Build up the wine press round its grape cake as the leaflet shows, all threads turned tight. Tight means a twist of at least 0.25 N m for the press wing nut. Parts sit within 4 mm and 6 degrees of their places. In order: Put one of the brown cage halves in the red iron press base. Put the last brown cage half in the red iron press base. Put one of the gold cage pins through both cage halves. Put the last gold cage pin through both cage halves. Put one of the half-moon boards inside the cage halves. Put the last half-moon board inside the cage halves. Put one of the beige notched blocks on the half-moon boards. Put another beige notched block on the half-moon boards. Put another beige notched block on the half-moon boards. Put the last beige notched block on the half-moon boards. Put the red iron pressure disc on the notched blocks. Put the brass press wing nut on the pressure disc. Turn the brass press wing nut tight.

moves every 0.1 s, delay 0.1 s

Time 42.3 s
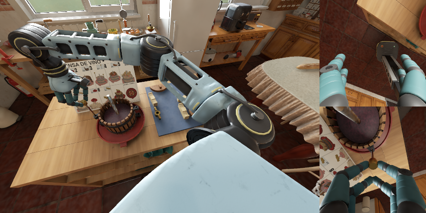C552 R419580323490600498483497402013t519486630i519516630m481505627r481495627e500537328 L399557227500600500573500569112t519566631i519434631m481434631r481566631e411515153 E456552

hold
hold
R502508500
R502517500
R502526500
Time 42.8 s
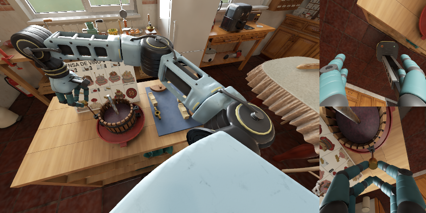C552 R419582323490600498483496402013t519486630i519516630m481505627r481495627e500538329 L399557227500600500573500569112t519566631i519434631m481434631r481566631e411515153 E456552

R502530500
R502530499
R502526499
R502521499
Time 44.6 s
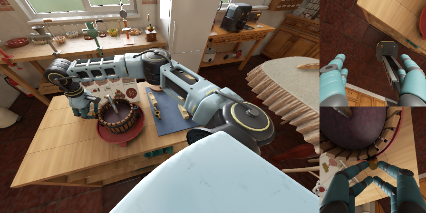C552 R419603323490600498483496402019t519483630i519518630m481508627r481492627e501547330 L399557227500600500573500569112t519566631i519434631m481434631r481566631e411515153 E456552

Rt500493501m500513503r500487503
Rt500496501i500503501m500511503r500489503
R502494500m500507502r500493502
R502486500m500504501r500496501
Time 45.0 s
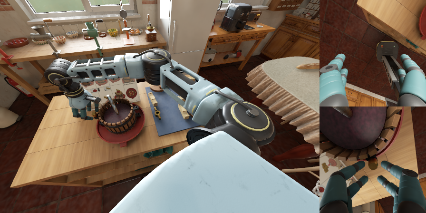C552 R419603323490600498483496402033t519476631i519525631m481520630r481480630e501547330 L399557227500600500573500569112t519566631i519434631m481434631r481566631e411515153 E456552

R507472497500499500500t500499500m500504501r500496501
R515458491
R528449485500496500500i500501500
R544445480500493500500r500499500
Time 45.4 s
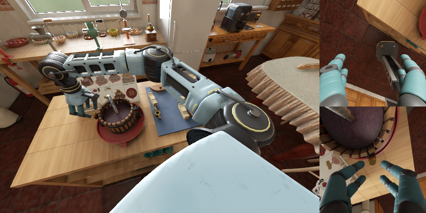C552 R422593321490599498484497401033t519475631i519524631m481524631r481476631e505541332 L399557227500600500573500569112t519566631i519434631m481434631r481566631e411515153 E456552

R560452480500486500500
R573465485500479499500
R581482494500472499500
R584498503500467499500
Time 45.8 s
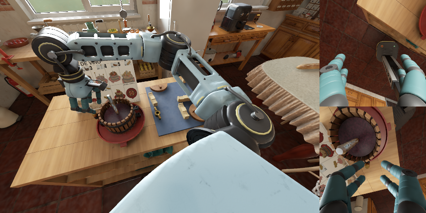C552 R441578315489599497501498400034t519475631i519525631m481525631r481475631e522537340 L399557227500600500573500569112t519566631i519434631m481434631r481566631e411515153 E456552

R585509511500465498500
R584516516500464498500
R583520519500464498500
R582521520500464498500
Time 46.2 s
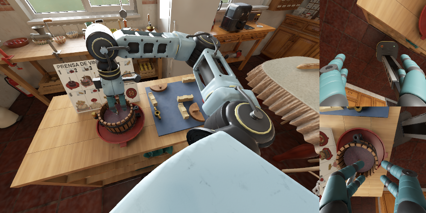C552 R465579318490599495536499407034t519475631i519525631m481525631r481475631e542540343 L399557227500600500573500569112t519566631i519434631m481434631r481566631e411515153 E456552

R582522522500465498500
R581521523500466499500
R581521523500466499500
R581520523500467499500
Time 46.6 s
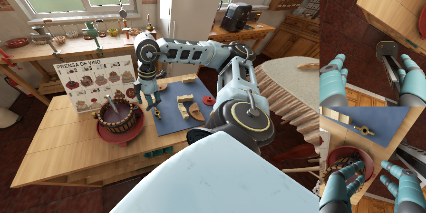C552 R492587325493599492570499429034t519475631i519525631m481525631r481475631e571546336 L399557227500600500573500569112t519566631i519434631m481434631r481566631e411515153 E456552

R581519523500467499500
R582518522501468499500e557501440
R582517522501468499500e547503438
R582517520501468499500e538504439
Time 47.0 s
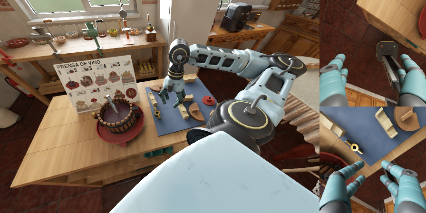C552 R523594334497599490594500465034t519475631i519525631m481525631r481475631e599547312 L398557228500600500573500569112t519566631i519434631m481434631r481566631e410515153 E456552

R583517519500468499500
R584516517500468499500
R585514513500468499500
R585513508500467500500e513500449
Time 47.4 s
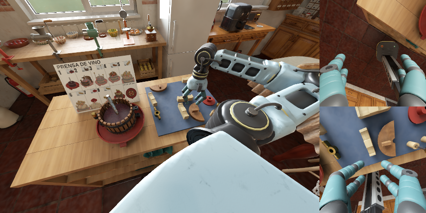C552 R551600341500599489600500502034t519475631i519525631m481525631r481475631e608546292 L398557228500600500573500569112t519566631i519434631m481434631r481566631e410515153 E456552

R583511502500468499500e509501452
R577509496500470499500
R565506493501475499500
R549503491500482499500
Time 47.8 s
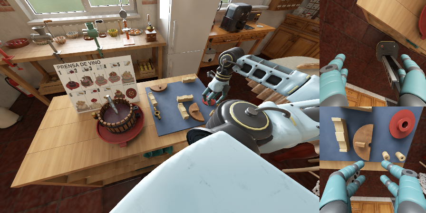C552 R578604342503599490593501537034t519475631i519525631m481525631r481475631e610547277 L398557228500600500573500569112t519566631i519434631m481434631r481566631e410515153 E456552

R531502493500488499500
R516501495
R506500498
hold
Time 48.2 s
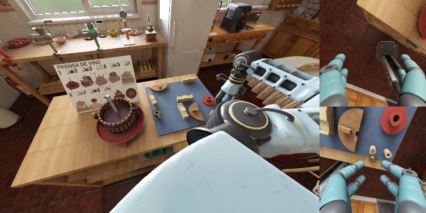C552 R588605340504599491587501550034t519475631i519525631m481525631r481475631e610546272 L398557228500600500573500569112t519566631i519434631m481434631r481566631e410515154 E456552

hold
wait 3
R498500499
hold
hold
